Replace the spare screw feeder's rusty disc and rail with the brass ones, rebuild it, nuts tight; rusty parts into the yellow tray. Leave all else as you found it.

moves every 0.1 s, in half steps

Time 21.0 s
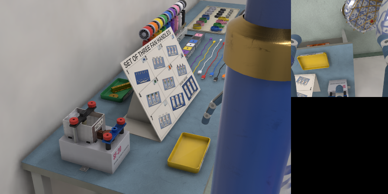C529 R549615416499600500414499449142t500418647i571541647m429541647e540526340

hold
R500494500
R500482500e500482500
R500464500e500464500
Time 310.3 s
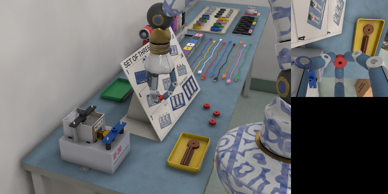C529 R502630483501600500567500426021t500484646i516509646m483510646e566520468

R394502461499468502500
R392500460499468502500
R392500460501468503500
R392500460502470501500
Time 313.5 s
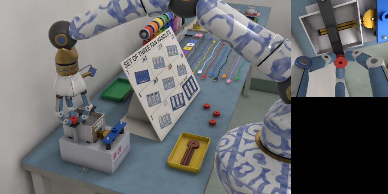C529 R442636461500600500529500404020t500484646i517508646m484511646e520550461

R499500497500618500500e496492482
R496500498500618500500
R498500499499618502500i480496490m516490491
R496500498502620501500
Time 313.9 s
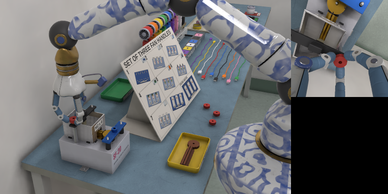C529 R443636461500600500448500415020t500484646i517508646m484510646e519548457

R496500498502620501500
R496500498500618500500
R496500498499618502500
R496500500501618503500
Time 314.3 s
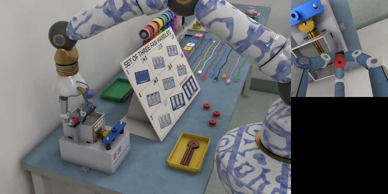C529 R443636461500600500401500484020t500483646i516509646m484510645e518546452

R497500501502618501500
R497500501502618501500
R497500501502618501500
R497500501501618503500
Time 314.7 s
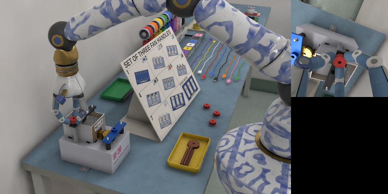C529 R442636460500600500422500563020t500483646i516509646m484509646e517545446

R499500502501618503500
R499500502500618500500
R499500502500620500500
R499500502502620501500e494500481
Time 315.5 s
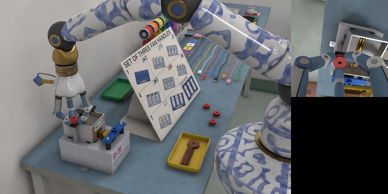C529 R442636460500600500573500568020t500483646i515509646m483510646e514546437

R503500499502618501500
R503500499502610501500
R503498499500572500500
R503494499500528500500
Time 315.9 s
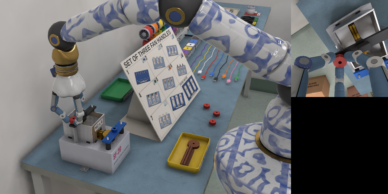C529 R442636461500600500599500514020t500483646i516509646m484510646e513546432

hold
hold
R503498499500500500500
hold
hold
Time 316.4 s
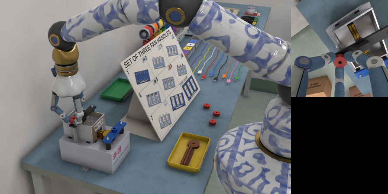C529 R442636461500600500599500511020t500483646i516509646m484510646e513546432

hold
R500498500500500500500
hold
hold
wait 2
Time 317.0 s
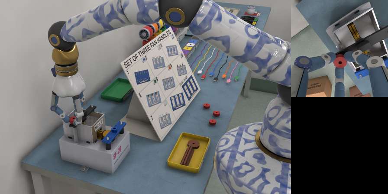C529 R442636461500600500599500511020t500484646i516510646m483510646e513547432

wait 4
R503498499t500507497i490496495m510495495
R503496499500498500500t500501500i499500500m501499500
R503496499500496500500t500499500i501501500m499500500
R503496499500490500500t500499500i501501500m499501500
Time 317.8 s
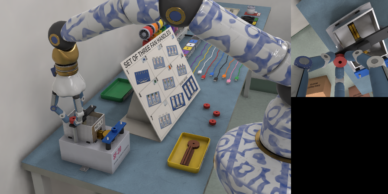C529 R442636460499600500599501512023t500482647i517510646m482510646e513546432

R503498499501452498500t500498499i501501499m498501499
R503498499499408497500
R500498500498382499500i501501500m499501500
R499498502498378499500
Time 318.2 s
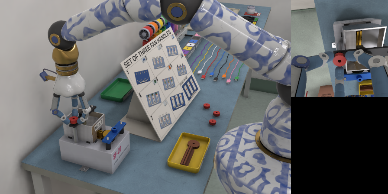C529 R442635460500600500578500562027t500480646i518511646m481511646e514545435

R500500500500378500500
R500500500500378500500m501500500
R502500501498378499500t500499500
R502500501499376497500
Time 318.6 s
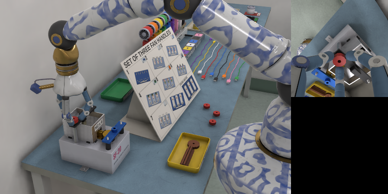C529 R442635460500600500513500599027t500480646i519511646m481512646e516544440

R500500500498376499500t500499500
R500500500498378499500
R500500500500378500500t500499500i501500500m499500500
R500500500500378500500t500498501m499500501
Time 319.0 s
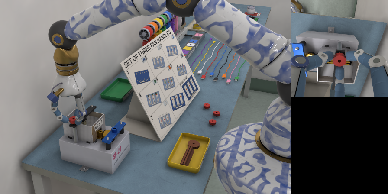C529 R442635461500600500432500573028t500479646i519511646m481512646e517544446

R500500500498378499500
R500500500499378497500
R500500500501378498500
R500498500500378500500
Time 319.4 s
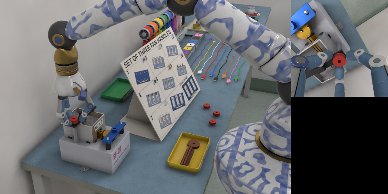C529 R442635461500600500402500483030t500477647i520511646m480512647e518545451

R502498501498378499500
R500500500498376499500
R501500498500376500500
R500500500500378500500
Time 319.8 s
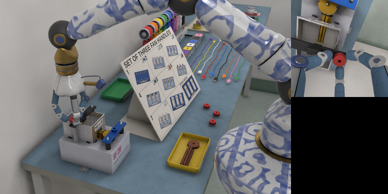C529 R442635461500600500451500413030t500477647i520511646m480512647e519547456

R500500500500378500500
R500500500500378500500e504514530
R500500500500378500500
R502500501500378500500
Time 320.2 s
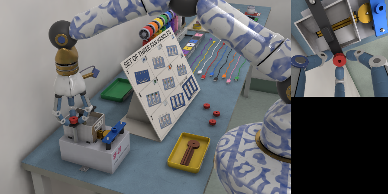C529 R442635461500600500525500403030t500477647i520511646m480512647e520549461

R500500500500378500500
R501500498501386498500
R500500500500426500500
R500500500500470500500
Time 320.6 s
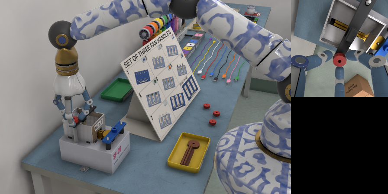C529 R442635461500600500590500456030t500477647i520511646m480512647e521552465

hold
hold
Rt500503500i499499501m503498500
R500498500t500505500i497498501m505497500
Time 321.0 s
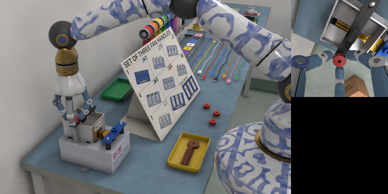C529 R442635461500600500591500458028t500478647i519511647m481511647e521552465

Rt500505500
R500500500500502500500t500505500i495497500m505497500
Rt500502499i497499499m502498499
R500500500500510500500t500506497i491495495m509495495
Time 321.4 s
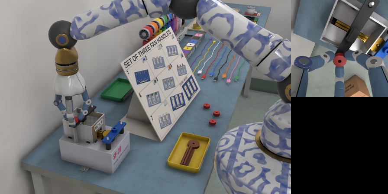C529 R442635461500600500590500457023t500481647i517510647m484510648e521552465

R500500500500548500500t500512494i485492491m515491491
R500500500500592500500t500515493i482490490m519489489
R500498500500616500500
R500498500500622500500m517489490
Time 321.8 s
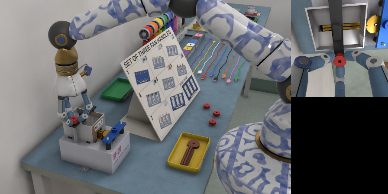C529 R442635461500600500546500411020t500482646i517508646m486510646e520550462

R500498500500622500500m516488490
R502498501502622501500i482492490
R502498501502622501500
R501498498500624500500e496492482
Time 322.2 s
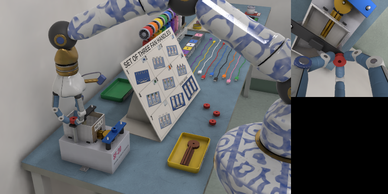C529 R442635461500600500471500404020t500482646i516508646m486509646e519547457

R500498500500624500500
R500498500500622500500
R501498498502622501500
R501498498502622501500
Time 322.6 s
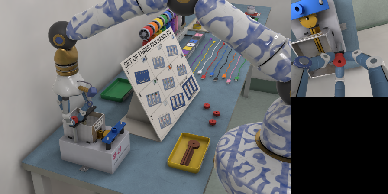C529 R442636461500600500408500462020t500482646i516508646m485509646e518546452

R500498500500622500500i482493491m516488490
R500498500499622502500
R500498500501624503500
R500498500502624501500
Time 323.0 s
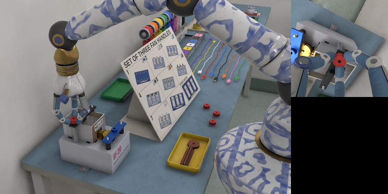C529 R442636461500600500418500557020t500482646i516509646m485509646e517545447

R500498500502622501500
R500498500502622501500
R500498500502622501500
R500498500499622502500
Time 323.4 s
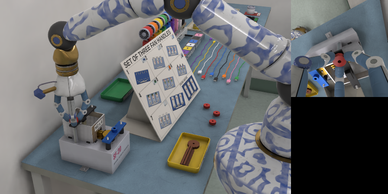C529 R442636460500600500491500600020t500482646i516509646m485509646e516545441

R500498500501622503500
R500498500502624501500
R500498500502624501500
R500498500502622501500
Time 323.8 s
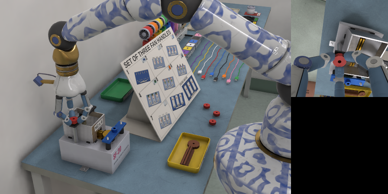C529 R442636460500600500571500570020t500482646i516509646m485509646e514545436

R500498500502622501500
R500498500502614501500
R500498500499574502500
R500498500500530500500
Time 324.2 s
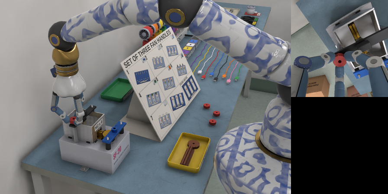C529 R442636460500600499599500512020t500482646i516509646m485509646e513546431

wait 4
R500496500
hold
hold
Rt500510495i487493493m513490492
Rt500503499i495498498m504497498
Rt500499500i501500500m499500500
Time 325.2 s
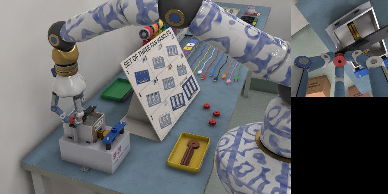C529 R442636460500600500599500512021t500482646i516509646m484509647e513547431

R500496500500490500500t500499500i501501500m499501500
R500496500500450500500t500498500i501501500m499500500
R502498501500408500500t500498500i501501500m499501500e508490527
R502500501498384499500t500497499i502501499m498501499
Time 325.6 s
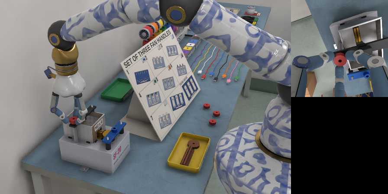C529 R442635460500600500590500544025t500480647i518511647m482510647e514546433

R500500500498378499500
R500500500498378499500t500499500i501500500
R500500500500378500500
R500500500500378500500t500499501
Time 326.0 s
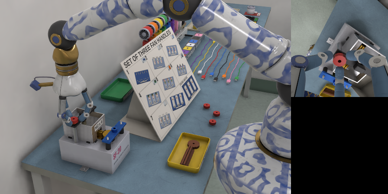C529 R442635460500600500524500597029t500478646i520511646m481511646e515545439

R500500500499376497500
R502498501499378497500
R502500501498378499500
R500500500498378499500
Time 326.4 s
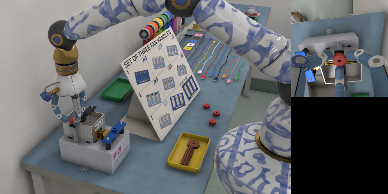C529 R442635461500600500440500580030t500477647i520511647m481511646e517544444

R500500500498378499500
R500500500500378500500
R500498500500378500500
R500498500501376498500
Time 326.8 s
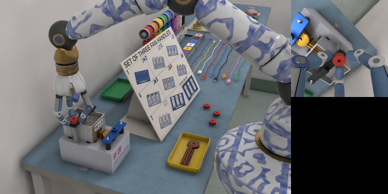C529 R442635461499600500400499505030t500477647i520511647m481511646e518545450

R500500500499376497500
R500500500498378499500
R502500501498378499500
R501500498500378500500
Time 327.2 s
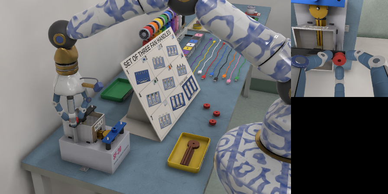C529 R442635461500600500433500426030t500477647i520511647m481511646e519547455

R500500500500378500500
R500498500500378500500
R500498500500378500500
R500500500500378500500
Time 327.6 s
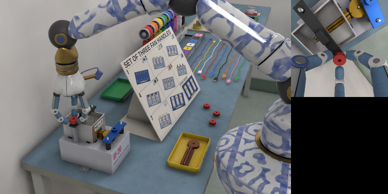C529 R442635461500600500514500401030t500477647i520511647m481511646e520548459

R502500501500376500500e504516530
R500500500500376500500
R500500500500386500500
R500500500500428500500
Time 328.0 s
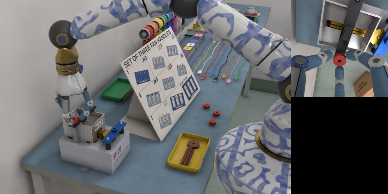C529 R442635461500600500585500447030t500477647i520511647m481511646e521551465

R500498500500472500500
hold
R500500500500500500500
hold
Rt500503500i497499500m501499501
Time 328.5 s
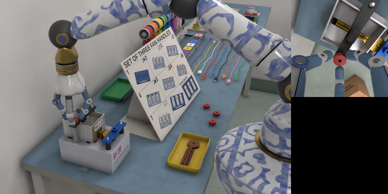C529 R442635461500600500591500458029t500477647i519511647m481511646e521552465

R503502499t500505500i496498500m503498501
R503504499t500505500i496498500m504498500
Rt500505500i495497500m505497500
R500502500t500500499i500499500m505497500
Rt500504498i495497498m505497498
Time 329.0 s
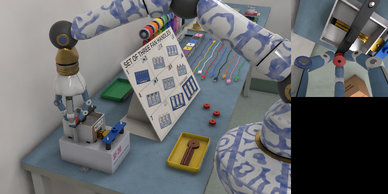C529 R443635461499600500591500458022t500481647i516510647m484510648e521552465

R500502500500508500500t500510495i488493493m511493493
R500502500500546500500t500515493i482490489m517490489
R500502500500586500500t500511495i487493493m512493493
R500500500500608500500i487493493
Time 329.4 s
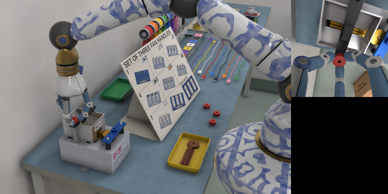C529 R443636461500600500573500432020t500482646i516508646m485509646e521551464

R500500500500612500500t500512495i485492492m514491492
R500500500500614500500t500514494i483491491m515490491
R500500500500614500500i483491490m516489490
R500500500500614500500
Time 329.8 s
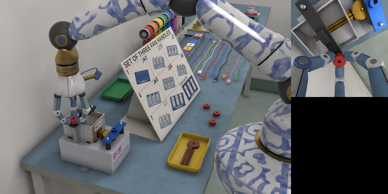C529 R442636461500600500501500400020t500482646i515509646m485509646e520548459

R500500500500614500500
R500500500500614500500
R500500500500614500500
R502500501500614500500e498494483
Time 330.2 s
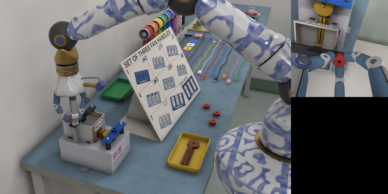C529 R442636461500600500428500431020t500482646i515509646m485509646e519546454

R501500498500614500500
R500500500502614501500
R500500500502614501500
R500500500500614500500
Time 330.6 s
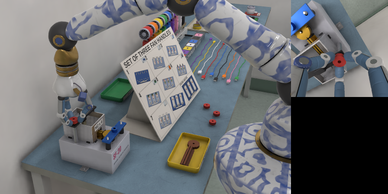C529 R442636461500600500400500506020t500482646i515509646m485509646e518545449

R500500500500614500500
R500500500502614501500
R500500500501614503500
R500500500501612503500
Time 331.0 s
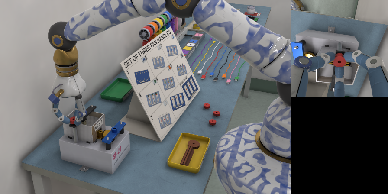C529 R442636460500600500429500570020t500482646i515509646m485509646e516545444

R500500500500612500500
R500500500500614500500
R500500500502614501500
R501500498502614501500
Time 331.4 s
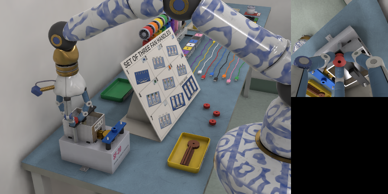C529 R442636460500600499502501600020t500482646i515509646m485509646e515545439

R500500500502614501500
R500500500502614501500
R500498500502614501500
R500498500502614501500
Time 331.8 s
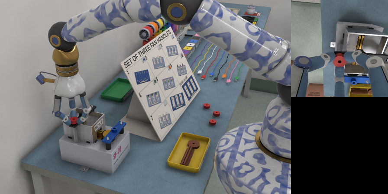C529 R442636460500600500581500559020t500482646i515509646m485509646e514546434

R500500500502606501500
R500500500502568501500
R500498500500526500500
R500498500500504500500
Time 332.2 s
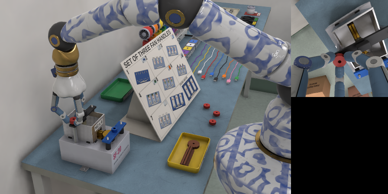C529 R442636460500600500599500512020t500482646i515509646m485509646e513547431

R500500500500500500500
Rt500510495i487492493m512491493
Rt500504499i495497498m504497498
Rt500499500i501500500m499500500
Rt500499500i501501500m499501500
R500500500500490500500t500498500i501501500m499501500
